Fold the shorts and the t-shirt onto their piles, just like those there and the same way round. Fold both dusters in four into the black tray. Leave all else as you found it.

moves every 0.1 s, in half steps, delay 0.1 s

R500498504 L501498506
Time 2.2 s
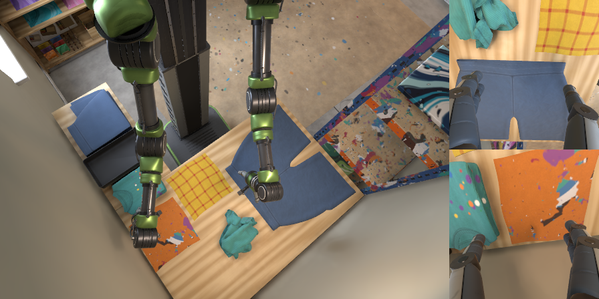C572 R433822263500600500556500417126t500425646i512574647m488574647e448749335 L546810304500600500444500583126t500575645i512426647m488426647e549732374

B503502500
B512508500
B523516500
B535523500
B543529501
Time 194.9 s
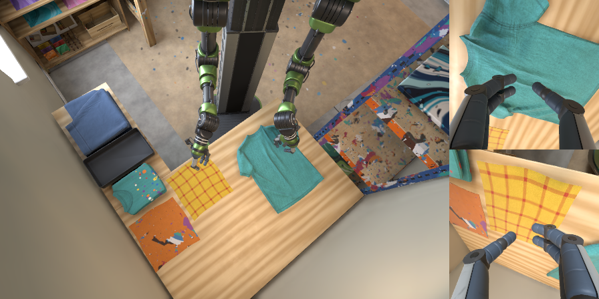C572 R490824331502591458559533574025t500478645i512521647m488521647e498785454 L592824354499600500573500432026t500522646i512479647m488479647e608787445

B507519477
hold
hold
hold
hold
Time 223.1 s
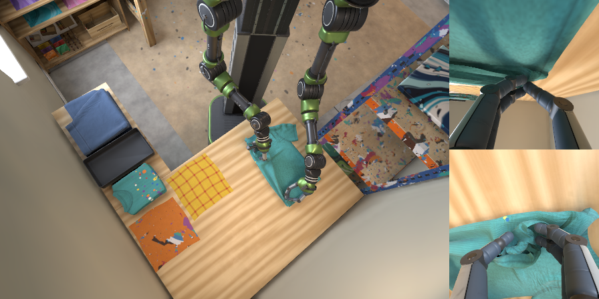C572 R566847353501599488462512592033t500474645i512524646m488525646e502787442 L601844295442571460557500418000t500507645i512496647m488497646e617784416

Rt500505500i500496500m500495500
Rt500505500i500496500m500495500
Rt500505500i500496500
Rt500505500i500496500m500495500
Rt500505500i500496500m500495500
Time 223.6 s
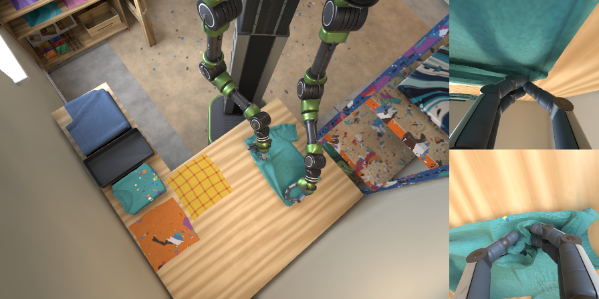C572 R566847353501599488462512592018t500482645i512518646m488518646e502787442 L601844295442571460557500418000t500507645i512496647m488497646e617784416

Rt500505500i500496500m500495500
Rt500505500i500495500m500495500
Rt500505500m500495500
Rt500505500i500495500m500495500
Rt500505500i500495500m500495500
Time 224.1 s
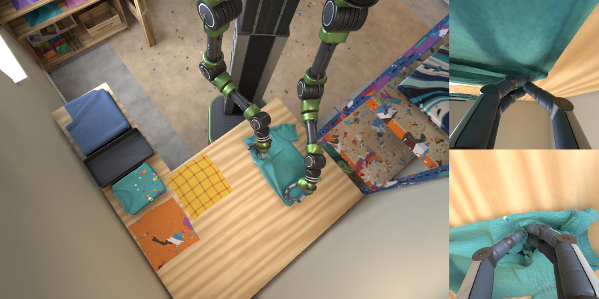C572 R566847353501599488462512592005t500489646i512512646m488511647e502787442 L601844295442571460557500418000t500507645i512496647m488497646e617784416

Rt500505500i500495500m500495500
Rt500506500i500495500m500494500
Rt500506500i500495500m500494500
Ri500494500m500493499
Rt500503498i500494499m500496498
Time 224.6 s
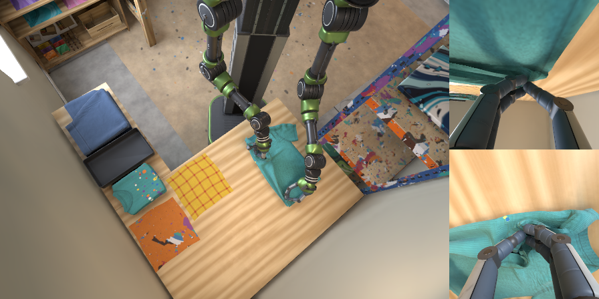C572 R566847353501599488462512592000t500494647i512507647m488508648e502787442 L601844295442571460557500418000t500507645i512496647m488497646e617784416

Rt500510496i500495498m500491496
Rt500520490i500488494m500483492
Rt500528483i500482489m500476488
Rt500529481i500481489m500474486
hold
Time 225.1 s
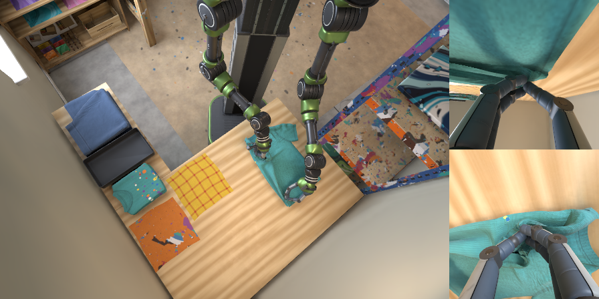C572 R566847353501599488462512592000t500496647i512501645m488508648e502787442 L601844295442571460557500418000t500507645i512496647m488497646e617784416

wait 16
R498494501500502500500
R498484501500504500500
R496468500499506498500
R493458499497508499500
R490452498497510499500
